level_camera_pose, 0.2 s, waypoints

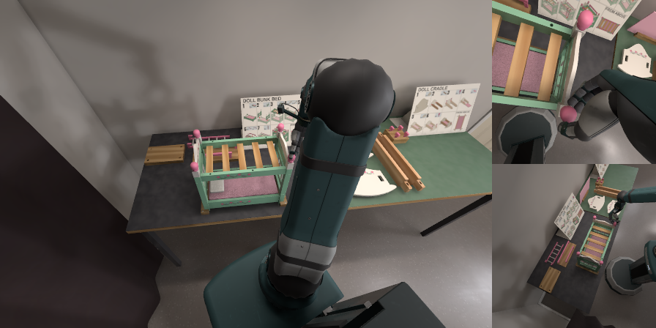R 171 552 507, -25 80 -55, 33 60 73, 32, tips 15 23 124, 21 71 125, 4 70 125. Base. Camera 895, 0 77 64, 100 0 0
R543638377475580445533560573032t500500500i500500500m500500500 B500500500

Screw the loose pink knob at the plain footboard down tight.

R542638376531580448459560568033i500501500m500499500
